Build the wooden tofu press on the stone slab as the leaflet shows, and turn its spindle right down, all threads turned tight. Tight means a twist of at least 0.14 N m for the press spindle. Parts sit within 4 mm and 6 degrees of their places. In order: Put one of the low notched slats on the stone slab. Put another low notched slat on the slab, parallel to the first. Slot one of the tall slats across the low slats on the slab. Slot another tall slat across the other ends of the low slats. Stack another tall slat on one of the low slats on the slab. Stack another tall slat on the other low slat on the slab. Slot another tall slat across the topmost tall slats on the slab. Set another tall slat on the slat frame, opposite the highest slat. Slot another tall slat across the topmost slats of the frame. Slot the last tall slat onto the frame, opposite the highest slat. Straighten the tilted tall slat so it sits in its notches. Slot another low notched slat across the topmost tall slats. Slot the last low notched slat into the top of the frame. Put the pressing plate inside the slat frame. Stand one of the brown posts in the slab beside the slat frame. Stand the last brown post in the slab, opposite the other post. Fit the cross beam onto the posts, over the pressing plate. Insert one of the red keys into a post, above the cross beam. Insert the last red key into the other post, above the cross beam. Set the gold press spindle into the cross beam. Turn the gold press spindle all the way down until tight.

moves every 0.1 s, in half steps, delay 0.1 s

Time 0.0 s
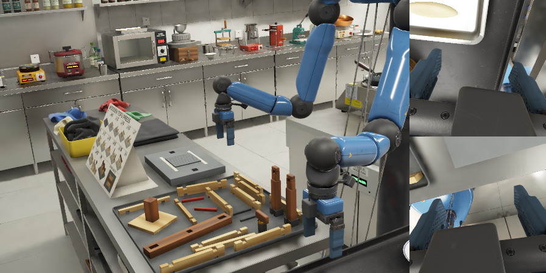C518 R511652686500600500465500594094e587618679 L557652483500600500465500594094e612606540

hold
R515496495500504504500 L491500513
R538492487500512509500 L477500531500498500487
R560488478498518514500 L462498551
R578484472498522519500 L448498569497496499469
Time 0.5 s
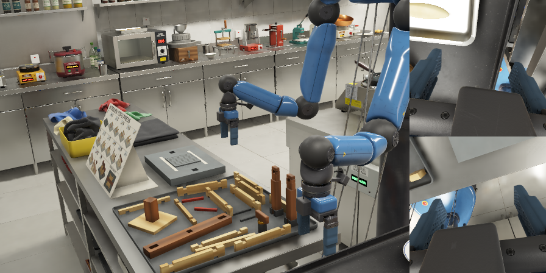C518 R519650684493600500473498596094e597620678 L552652489500600500464500593089e610607543

R588480470496526520500 L437500583497496499500
R588478470496526520500 L431502592498496501471
R578482472495522518500 L426504597500494500500
R565486478493518514500 L426508597500494500483
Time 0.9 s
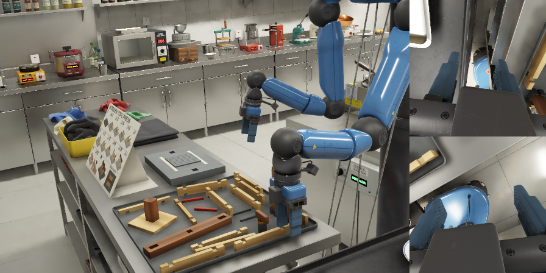C518 R537646677478598500491498600094e624619677 L537653509501600498460502592045e604606551

R540490486495512509500 L425516595500496500500
R515496495 L426524597500496500495
L426532592501496502500
L431542588501496502500
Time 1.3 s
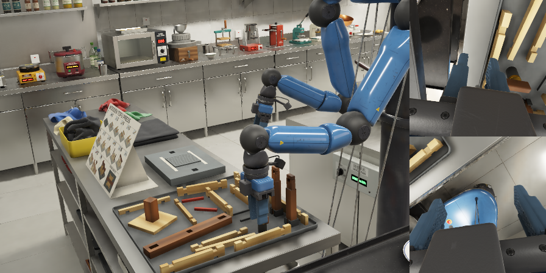C518 R543644675474597499497500600094e632618677 L521658530501600498457502590027e595603558

L438544580503496501500
L448544569504496503500
L460538552
L472530535
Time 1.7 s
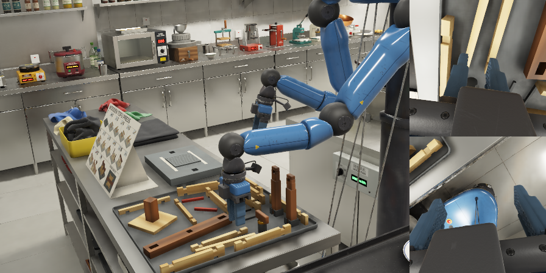C518 R543644675474597499497500600094e632618677 L509667546501600499455501589027e586597563

L484518518501498502500
L494508507
hold
hold
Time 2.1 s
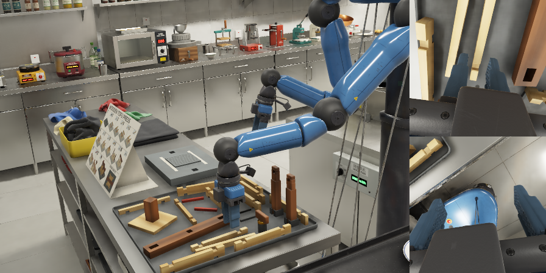C518 R543644675474597499497500600094e632618677 L507670548500600500454500589027e584595564

hold
hold
L498510501
L498520501
L498526501
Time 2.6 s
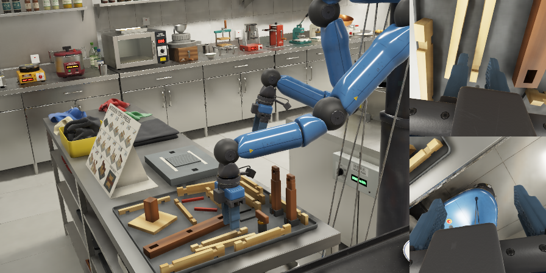C518 R543644675474597499497500600094e632618677 L507672548500600500454500589027e583594563

L498530501
L498526501
L498518501501500502473
L500510500
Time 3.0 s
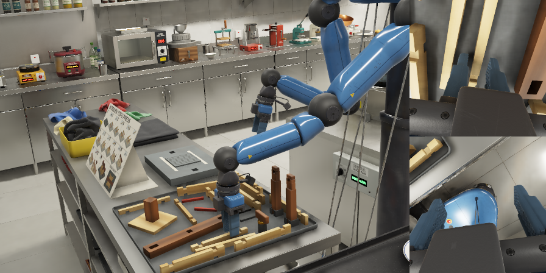C518 R543644675474597499497500600094e632618677 L506678548500600500454500589027e580591563

L502504499
hold
hold
hold
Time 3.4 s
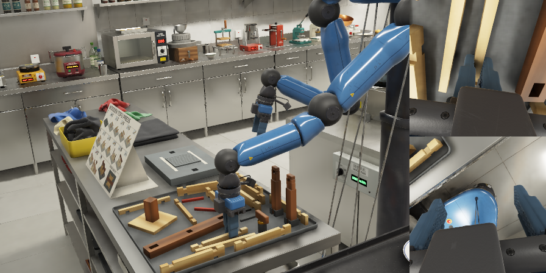C518 R543644675474597499497500600094e632618677 L507679548500600500454500589011e580591563

L500496500
L500484500
L504468500502494499500
L514454498501480497500
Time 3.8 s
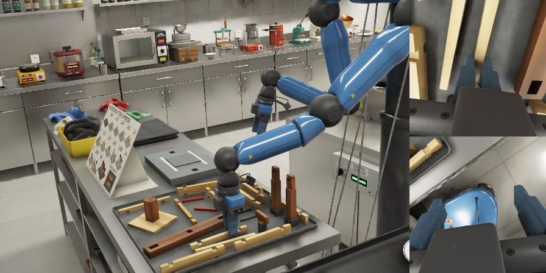C518 R542644675474597499497500600094e632618677 L507675548500600501452499588011e582593563

L524442495499466498500
L541438494499446498500
L557438493501426497500
L573444495501414497500
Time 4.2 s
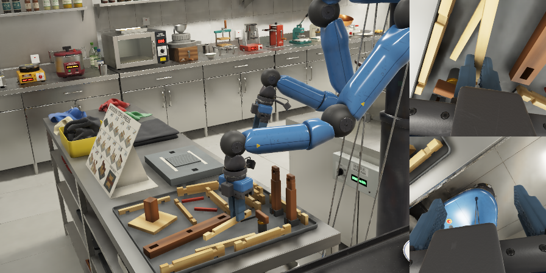C518 R543644675474597499497500600094e632618677 L515662547500600501422500562011e593603564

L584452496499408498500
L587462497499408498500
L581472499499416498500
L567482502500432500500
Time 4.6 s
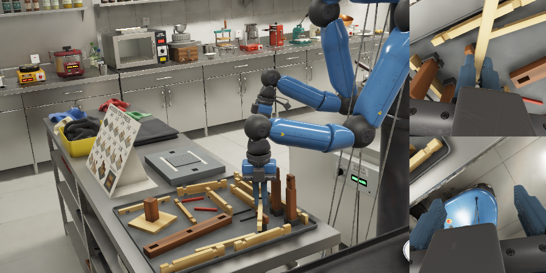C518 R543644675474597499497500600094e632618677 L533653546500600500400500500011e608612566

L549490501500450500500
L527496501500472500500
hold
L500500500
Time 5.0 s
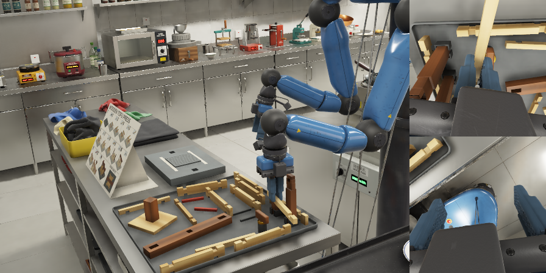C518 R543644675474597499497500600094e632618677 L540651547499600500403500477011e614615567

hold
hold
B502495495
B504487487
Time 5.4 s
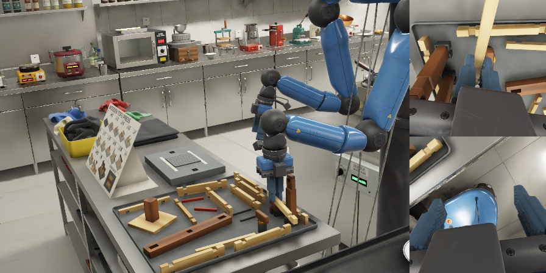C518 R543644676474597499497500600094e631618678 L539651547499600501403500477011e613614568

L499500503499500498500 B507477477
R494504507 B509469468
L493498510 B512460460
B514453453
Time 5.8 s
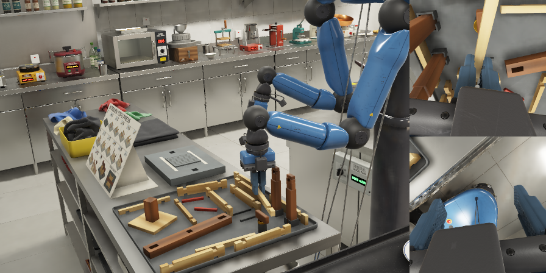C518 R539644696474597502507500600094e628618690 L523651569500600501401500487011e599614582

B515447447
B516442442
B517439438
B517436435
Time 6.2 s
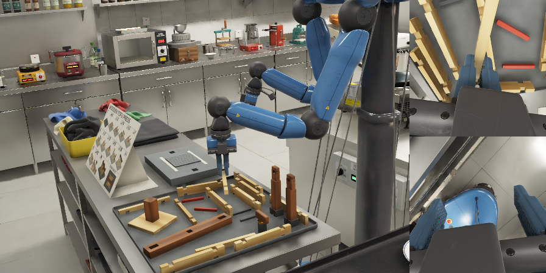C518 R537644736475597506524500597094e623618714 L499651613500600500400500504011e576614613

B517435435
B517435435
B517437437
B516441440
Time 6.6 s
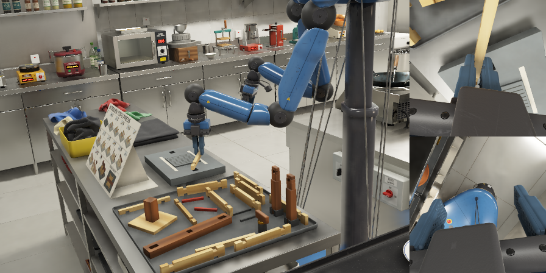C518 R543645781477597511543500590094e623618742 L482651668501600500403501524011e557614652

B515446444
B514451450
B513458458
B510466466
